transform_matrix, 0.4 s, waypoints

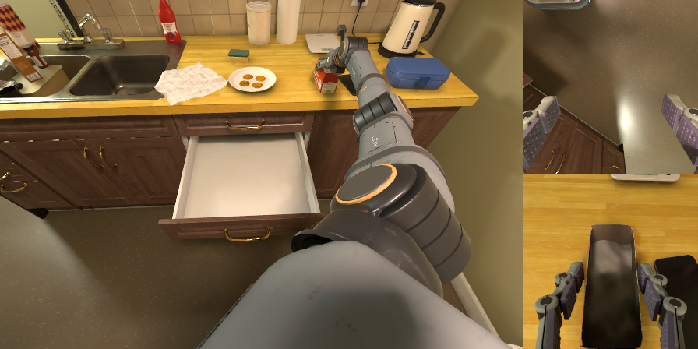R 494 -874 988, 57 -56 -60, -71 -71 0, 60. L 402 335 1093, 0 0 -100, 0 100 0, 106. Camera 104 -58 1408, 41 -45 -79, -74 -67 0
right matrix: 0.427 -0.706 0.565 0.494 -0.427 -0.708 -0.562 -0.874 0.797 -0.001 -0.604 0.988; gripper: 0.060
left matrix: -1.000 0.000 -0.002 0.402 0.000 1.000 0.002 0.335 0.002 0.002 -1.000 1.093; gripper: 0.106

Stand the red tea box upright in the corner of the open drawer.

right matrix: 0.426 -0.706 0.566 0.494 -0.427 -0.708 -0.563 -0.874 0.798 -0.002 -0.603 1.019; gripper: 0.059
left matrix: -1.000 0.000 -0.003 0.402 0.000 1.000 0.002 0.336 0.003 0.002 -1.000 1.094
